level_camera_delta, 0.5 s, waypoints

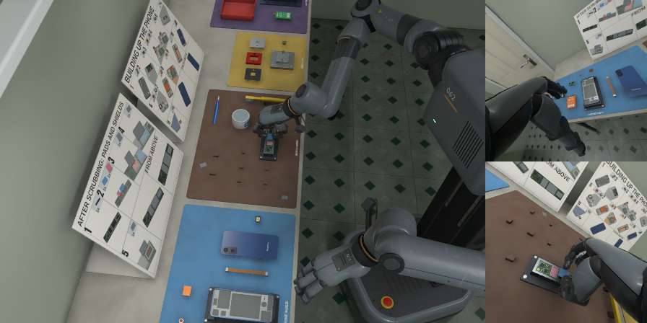R 78 1220 965, -1 100 0, -96 -1 28, 3, tips 17 31 107, 25 58 109, 6 44 66, -13 41 59. L 174 1008 405, 0 100 0, 96 0 28, 96, tips 17 13 122, 29 -106 123, 6 -107 125, -18 -107 121. Camera 2074, 0 82 58, 100 1 0

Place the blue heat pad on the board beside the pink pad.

R501510504500499500497t501503499i500496498m500500500r500499501
